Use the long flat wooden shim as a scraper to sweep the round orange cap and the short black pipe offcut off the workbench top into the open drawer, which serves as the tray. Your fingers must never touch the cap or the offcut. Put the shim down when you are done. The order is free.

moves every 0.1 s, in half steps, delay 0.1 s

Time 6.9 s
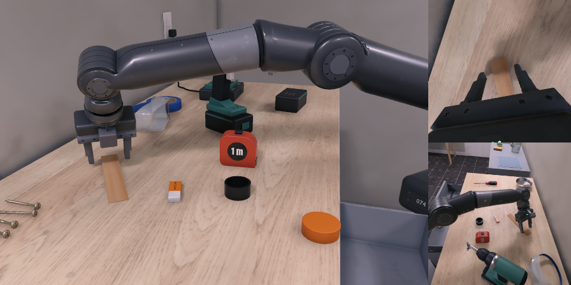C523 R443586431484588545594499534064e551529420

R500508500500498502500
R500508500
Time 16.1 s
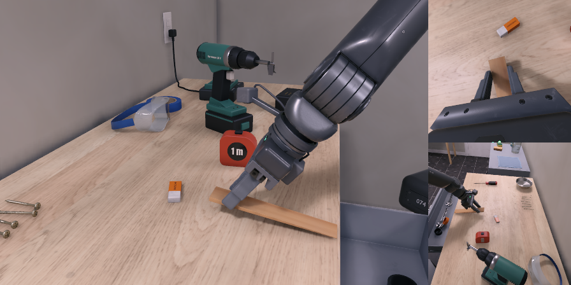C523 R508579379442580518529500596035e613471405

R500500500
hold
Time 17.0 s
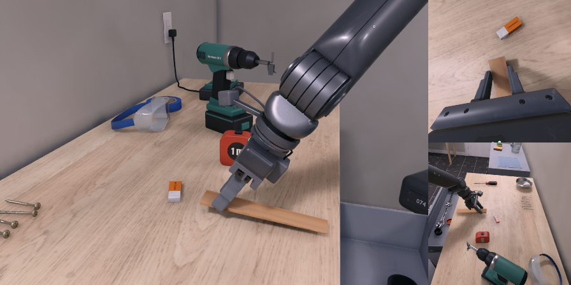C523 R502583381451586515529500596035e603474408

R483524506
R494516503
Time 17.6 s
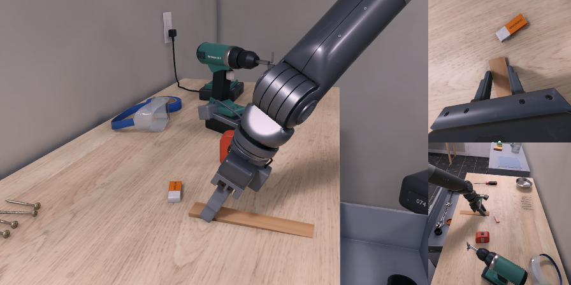C523 R499587382454588514530500596035e599476408

hold
hold
R500500500500500500529
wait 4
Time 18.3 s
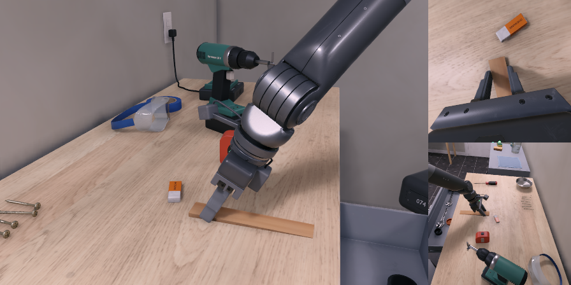C523 R499587382454588514529500596043e599476408

hold
hold
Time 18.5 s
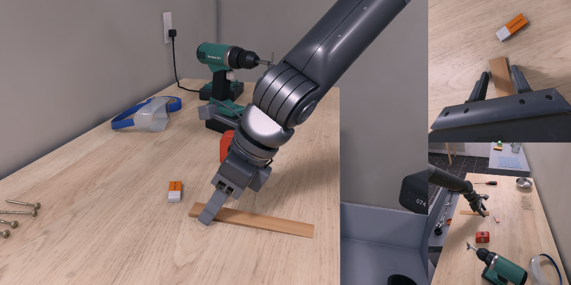C523 R499587382454588514529500596061e599476408

R500500500
R500498500
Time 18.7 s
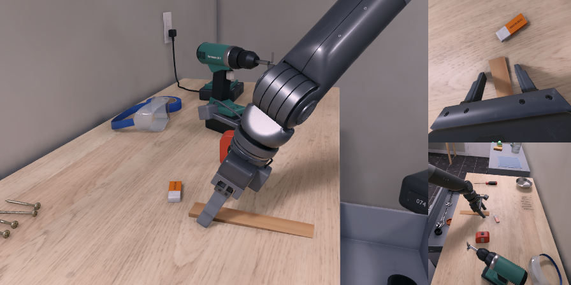C523 R499587382454588514530500596064e599476408

R500492500
R504480498
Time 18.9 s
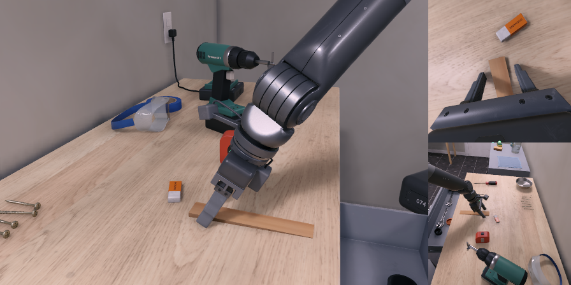C523 R499587382454588514530500596064e599476408

R508464497
R515444496
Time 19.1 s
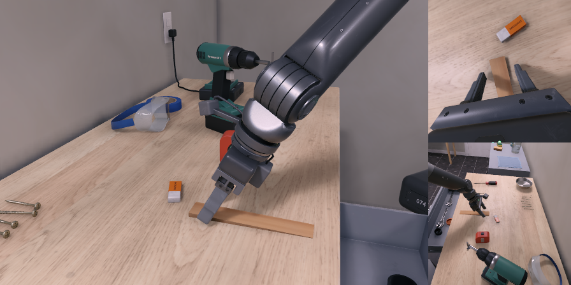C523 R500583381454588514529500596064e601475409

R521428494
R525422493
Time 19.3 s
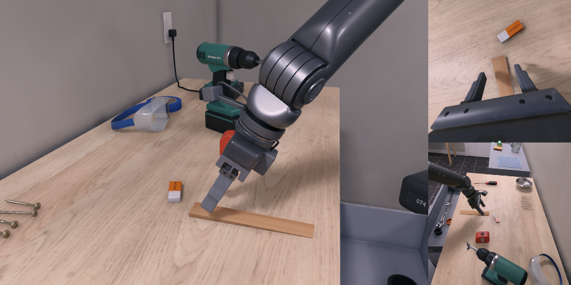C523 R502576381454588514529500596064e605472412

R527428491
R521442492
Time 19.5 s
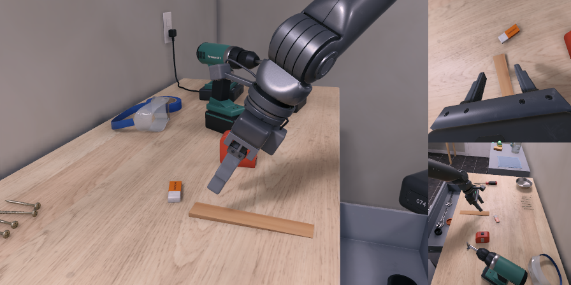C523 R505568380454588514529500596064e609469415

R515460496
R508478499
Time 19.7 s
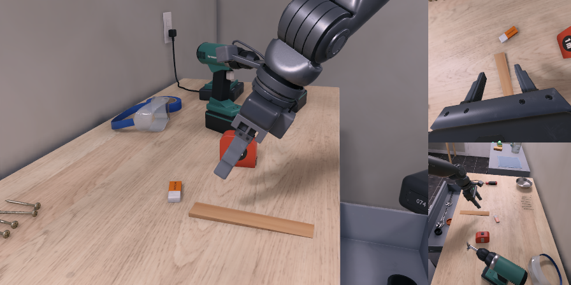C523 R506563379454588514529500596064e612468416

hold
hold
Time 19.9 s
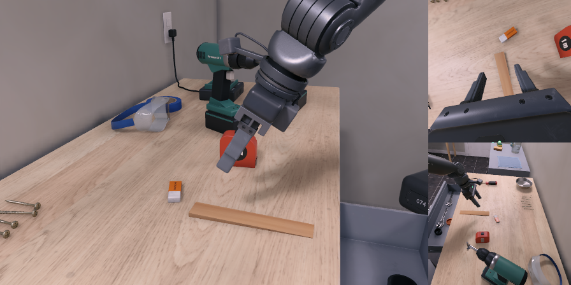C523 R507562379454588514529500596064e612467417

hold
hold
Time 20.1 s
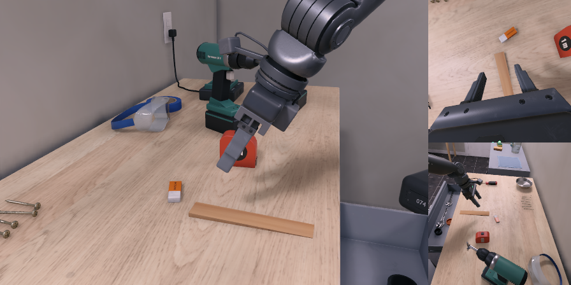C523 R507562379454588514529500596064e612467416

hold
hold
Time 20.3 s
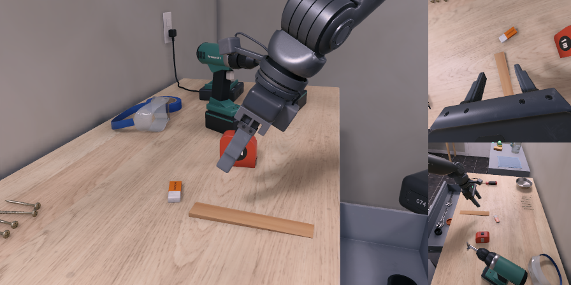C523 R507562379454588514529500596064e612467416

hold
hold
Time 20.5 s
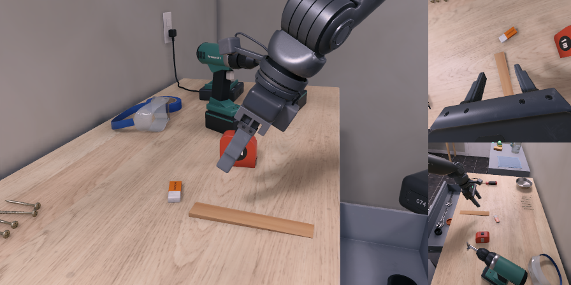C523 R507562379454588514529500596064e612467416

hold
hold
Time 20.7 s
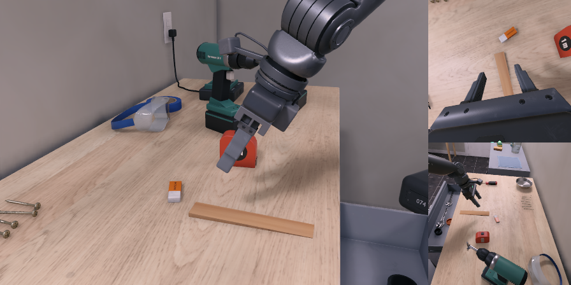C523 R507562379454588514529500596064e612467416

done
